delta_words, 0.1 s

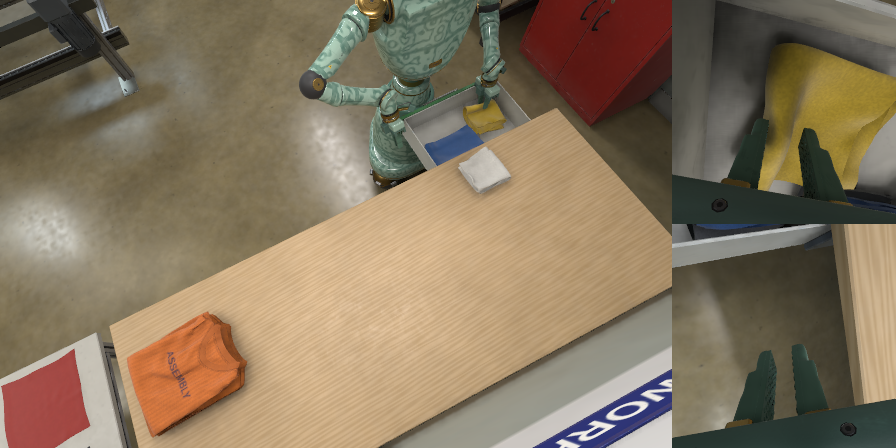R 129 1332 848, 26 89 -37, 39 -45 -80, 16. L 530 1469 1122, 6 99 -11, 43 -13 -90, 28. Base. Camera 2189, -9 93 36, 100 9 0

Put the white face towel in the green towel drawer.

R right 0 L left 1 up 2 away 3 tipaway 0 B500500500
